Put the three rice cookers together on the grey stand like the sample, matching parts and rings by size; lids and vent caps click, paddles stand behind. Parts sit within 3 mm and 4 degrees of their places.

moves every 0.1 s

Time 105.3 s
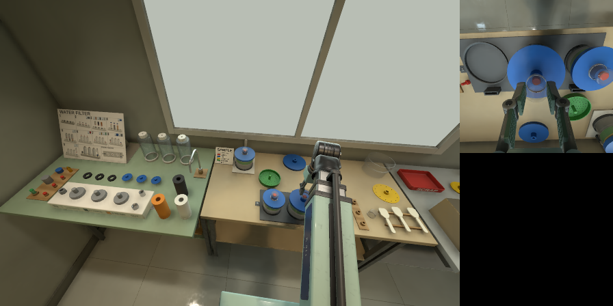C543 R583663364500600500401500513032e576611340

R500517500
R500517500
R500515500
hold
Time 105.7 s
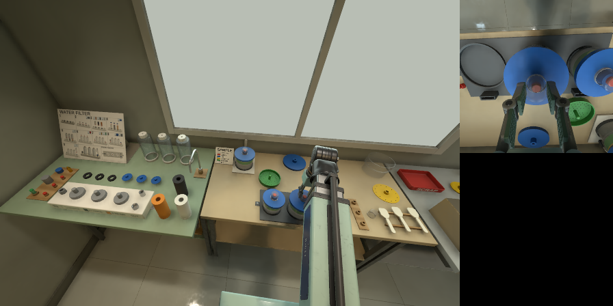C543 R583669364500600500401500513032e576615340

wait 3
R500502500
R500504500
R500507500
R500509500
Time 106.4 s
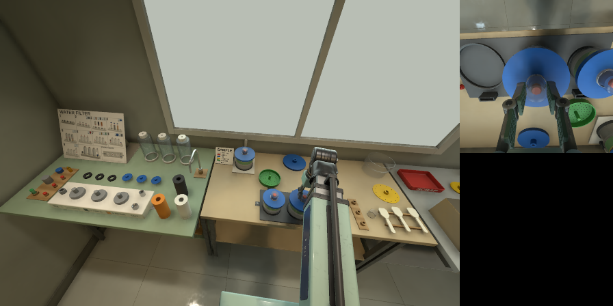C543 R583670364500600500401500513032e576616340

hold
R500508500500500500500
R500504500
R500500500
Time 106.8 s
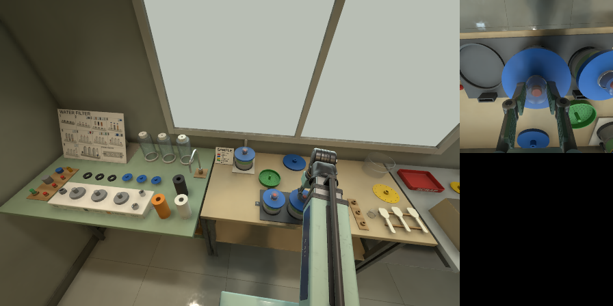C543 R583671364500600500401500512033e576617340

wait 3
R500500500
R500501500
hold
hold
R500502500500500500515
R500502500500500500514
